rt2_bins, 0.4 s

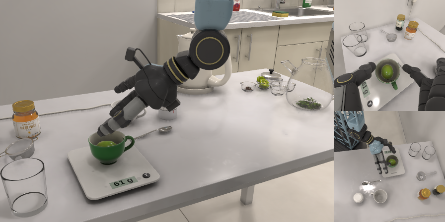R 40 670 881, -19 75 -63, 97 25 0, 72, tips 0 -49 176, 30 121 160, 0 47 178, -30 122 159. Camera -569 316 1202, 86 31 -40, 34 -94 1

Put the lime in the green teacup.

0 135 97 171 128 128 128 75 128 117 128 128 128 128 128 139 128 128 128 128
